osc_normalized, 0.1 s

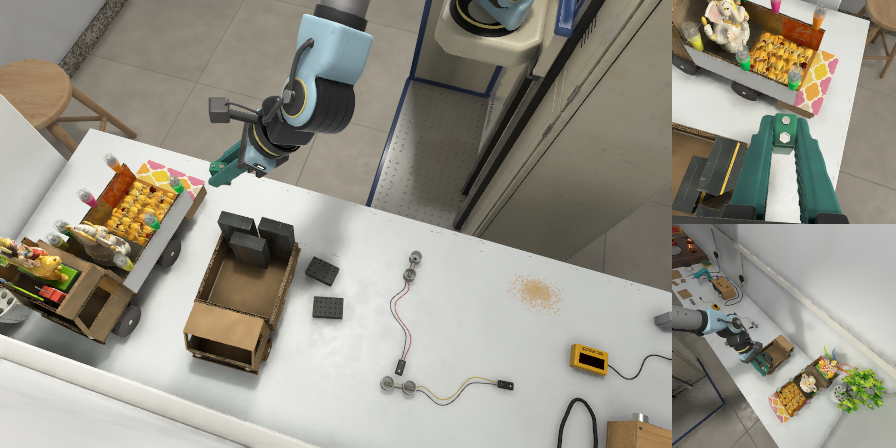R 670 -472 207, 16 -64 -75, -97 -24 0, 16. Camera 965 -191 816, -40 -12 -91, -30 95 1

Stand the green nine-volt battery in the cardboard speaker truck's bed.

[0.097, 0.093, 0.047, -0.005, -0.005, -0.012, 0.74]
